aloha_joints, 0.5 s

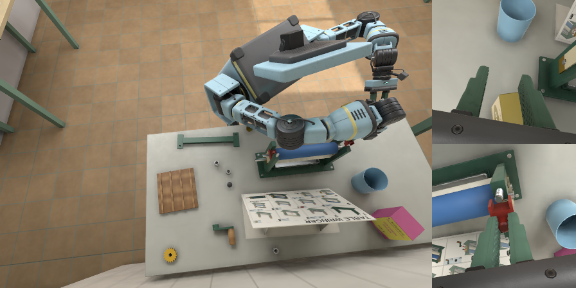R joints 139 -3 -89 61 -69 101 96, 508 57 1147, 0 0 -100, 50 87 0, 11. L joints 136 81 -89 131 -93 57 25, 479 283 1126, 66 -38 -64, -50 -87 0, 36. Torso joints 418. Base. Camera 473 -591 1962, -31 21 -93, 59 81 -2
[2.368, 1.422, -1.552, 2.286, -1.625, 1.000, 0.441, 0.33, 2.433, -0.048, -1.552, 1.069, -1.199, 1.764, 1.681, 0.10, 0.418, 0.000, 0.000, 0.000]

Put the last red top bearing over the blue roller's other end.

[2.368, 1.422, -1.552, 2.286, -1.625, 1.001, 0.441, 0.33, 2.426, -0.043, -1.557, 1.084, -1.207, 1.750, 1.687, 0.07, 0.418, 0.000, 0.000, 0.000]
